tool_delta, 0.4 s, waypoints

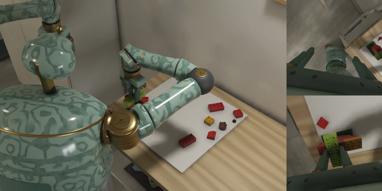R -78 953 1042, 0 100 0, 67 0 -74, 30. L -374 787 1131, 0 100 0, 97 0 -25, 110. Base. Camera 1822, -3 67 74, 100 4 0

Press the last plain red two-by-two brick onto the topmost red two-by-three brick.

R500500500500499499510 L500500500 B500500500
